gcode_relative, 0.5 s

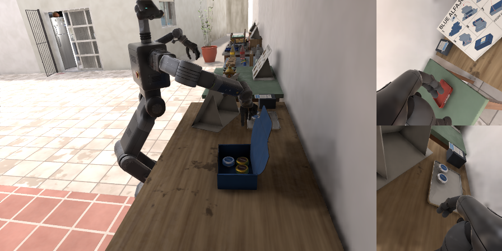R 358 -476 111, -3 -1 -100, 80 59 -3, 77, tips 15 1 125, 24 93 125, 7 92 125, -10 40 66, -21 39 59. L 426 311 341, 22 15 -96, -57 82 -1, 44, tips 15 -17 124, 23 -76 125, 6 -76 125, -10 -40 67, -21 -39 59. Base. Camera -364 -1472 664, 33 85 -42, 91 -40 -8

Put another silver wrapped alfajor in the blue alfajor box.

T1 G91 G1 X99.6 Y40.1 Z-6.4 A0.5 B-0.4 C3.7 S76.7
T2 G91 G1 X0.7 Y0.0 Z-0.3 A0.0 B0.0 C0.0 S44.1
